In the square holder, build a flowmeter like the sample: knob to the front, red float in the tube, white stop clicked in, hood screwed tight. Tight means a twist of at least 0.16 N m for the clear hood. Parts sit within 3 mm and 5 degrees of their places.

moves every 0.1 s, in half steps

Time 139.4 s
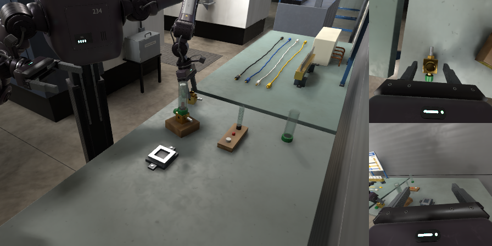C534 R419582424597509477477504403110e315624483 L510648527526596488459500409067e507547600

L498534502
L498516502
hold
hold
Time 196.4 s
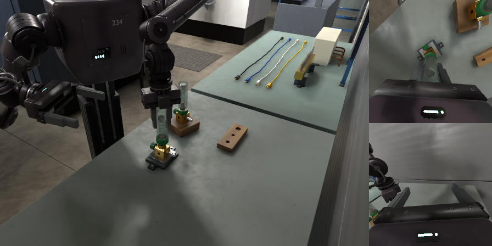C534 R445582384597509477476505403110e343624444 L482623427500600500594500535035e525522480

hold
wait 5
L500508504
L500516504
L500518504
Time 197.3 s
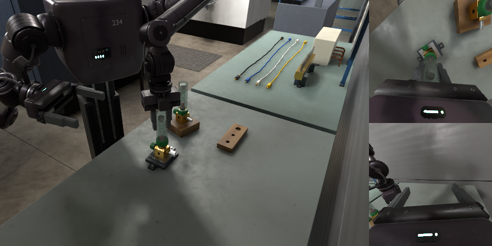C534 R445582384597509477476505403110e343624444 L482625427500600500594500534035e525523479

L500516502
hold
L502502504
hold
hold
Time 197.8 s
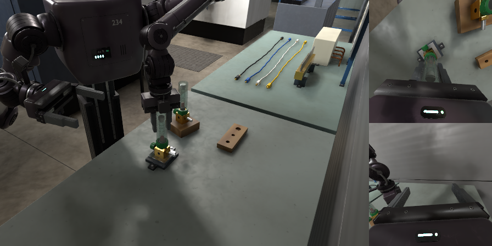C534 R445582384597509477476505403110e343624444 L482627427500600500594500534035e526524478

L502502502500546500500e490488498
L502502502500592500500
L502502502500608500500e482478500
L502502502500608500500
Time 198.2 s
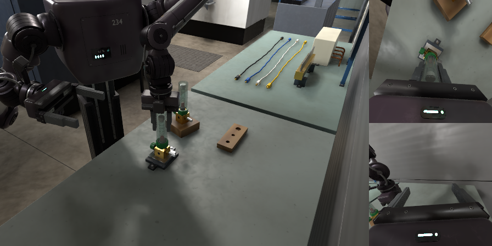C534 R445582384597509477476505403110e343624444 L482627427500600500598500480035e523520478

L502502502500608500500e480476499
L502502502500610500500
L502502502500610500500e476478497
L502502500500608500500
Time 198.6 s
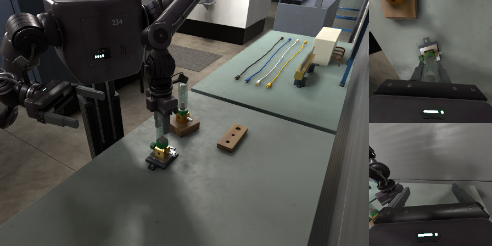C534 R445582384597509477476505403110e343624444 L483627427500600500552500414035e519515479

L500502500500608500500e472478495
L500502500500608500500
L500504502500610500500e490496496
L500504502500610500500
